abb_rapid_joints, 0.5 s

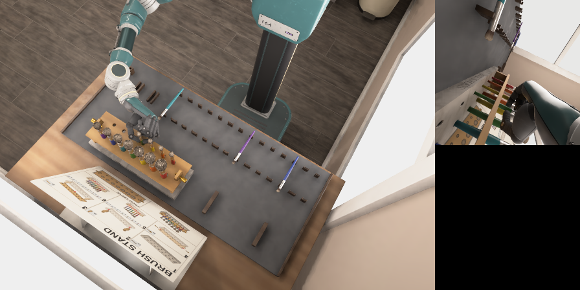R joints 27 58 -34 96 131 -39 -154, 597 -182 114, 90 35 -27, -36 93 0, 0, tips 17 34 106, 19 54 108, 6 44 69, -10 41 61, -22 40 55. Torso joints 657. Base. Camera 857 161 1083, -36 -14 -92, -48 88 6
MoveAbsJ [26.5,57.9,-33.8,95.8,131.2,-38.8,-154.5], vmax, fine, tool0;
g_MoveTo 0.0;
Set_thumb [17.5,34.0,106.4];
Set_index [18.7,54.3,108.3];
Set_middle [6.4,43.5,68.8];
Set_ring [-10.1,41.2,61.2];
Set_little [-21.6,40.2,55.4];
Set_torso [656.8];
Set_base [0.0,0.0,0.0];

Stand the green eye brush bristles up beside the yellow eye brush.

MoveAbsJ [26.0,57.3,-33.6,95.2,131.1,-38.9,-155.2], vmax, fine, tool0;
g_MoveTo 4.1;
Set_thumb [17.4,30.7,106.7];
Set_index [18.6,57.4,107.8];
Set_middle [6.3,43.5,68.7];
Set_ring [-10.2,41.5,61.0];
Set_little [-21.2,40.2,55.4];
Set_base [-0.1,-0.2,0.0];
